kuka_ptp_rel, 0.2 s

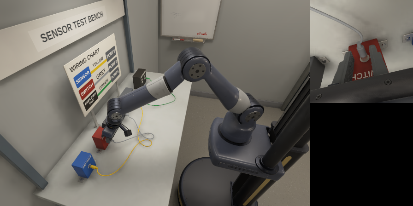R joints -23 54 61 -10 48 28, 657 224 946, 32 0 -95, -1 100 0, 30. Torso joints 535. Base. Camera 295 638 1583, 23 -73 -64, -96 -28 -2

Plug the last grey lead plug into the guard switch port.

PTP_REL {A1 0.27, A2 -3.68, A3 3.66, A4 -0.31, A5 -0.44, A6 -0.07}
GRIP(39.7)
